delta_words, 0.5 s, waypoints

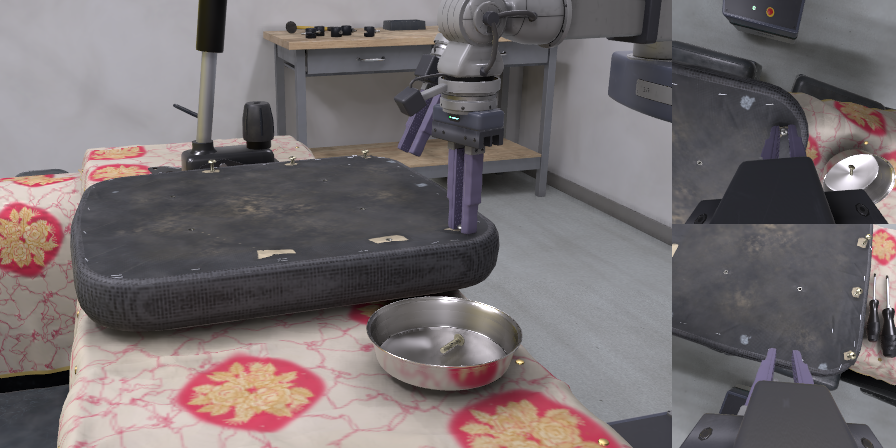R 114 266 1157, -42 88 -22, -47 0 88, 22. L 150 294 874, 0 100 0, 55 0 -84, 12. Camera 378, 0 32 95, 100 1 0

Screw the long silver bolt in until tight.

R right 1 away 1 tipaway 0 close 1 L right 1 ccw 24 open 15
